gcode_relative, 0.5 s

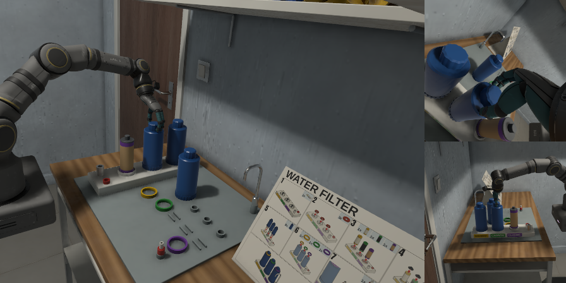R 559 92 220, 0 0 -100, 6 -100 0, 53, tips 13 6 104, 20 72 105, 5 72 105. Base. Camera 66 -805 608, 61 69 -39, 78 -62 12

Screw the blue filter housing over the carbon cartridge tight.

G91 G1 X-0.4 Y0.1 Z-0.4 A0.0 B-0.2 C56.4 S52.5
